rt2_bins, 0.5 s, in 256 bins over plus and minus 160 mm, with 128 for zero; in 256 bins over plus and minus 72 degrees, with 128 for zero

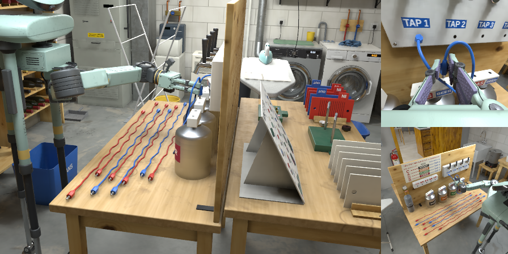R 798 -30 1092, 96 -26 -11, -26 -97 2, 17. Base. Camera 994 -1383 1458, -15 92 -36, 98 17 3

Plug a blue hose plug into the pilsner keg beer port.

0 128 128 122 124 129 128 254 128 128 128
